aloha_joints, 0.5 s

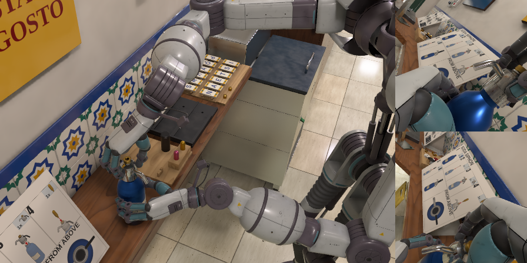R joints 87 24 -84 95 50 -70 51, 742 76 223, 4 -6 -100, 92 38 2, 40, tips 21 28 153, 34 87 155, 9 88 154. L joints 14 12 -21 104 -27 -33 122, 743 76 110, 75 -63 -20, -64 -77 -1, 71, tips 22 -11 153, 30 -102 154, 6 -103 154. Torso joints 569. Base. Camera 700 829 1021, -14 -73 -67, -99 16 3
[0.253, 0.204, -0.362, 1.818, -0.471, -0.583, 2.132, 0.60, 0.022, -0.011, 0.153, 0.030, -0.102, 0.154, 0.006, -0.103, 0.154, 1.525, 0.426, -1.472, 1.656, 0.874, -1.222, 0.893, 0.33, 0.021, 0.028, 0.153, 0.034, 0.087, 0.155, 0.009, 0.088, 0.154, 0.569, 0.000, 0.000, 0.000]

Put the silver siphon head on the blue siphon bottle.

[0.249, 0.201, -0.362, 1.815, -0.474, -0.582, 2.133, 0.47, 0.024, -0.038, 0.150, 0.030, -0.085, 0.152, 0.006, -0.093, 0.152, 1.517, 0.299, -1.470, 1.594, 0.739, -1.609, 1.406, 0.21, 0.023, 0.043, 0.149, 0.033, 0.079, 0.153, 0.008, 0.080, 0.152, 0.569, 0.000, 0.000, 0.000]
